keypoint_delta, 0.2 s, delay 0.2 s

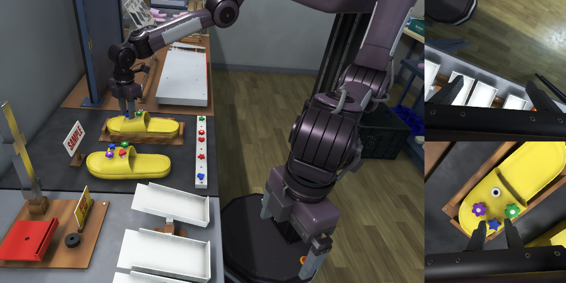R -254 558 903, 0 100 0, 81 0 -59, 31. L 156 412 303, 0 100 0, 37 0 -93, 110. Base. Camera 650, 5 59 81, 100 -8 0

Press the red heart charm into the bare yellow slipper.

R533470496504500505494500494 L500500500
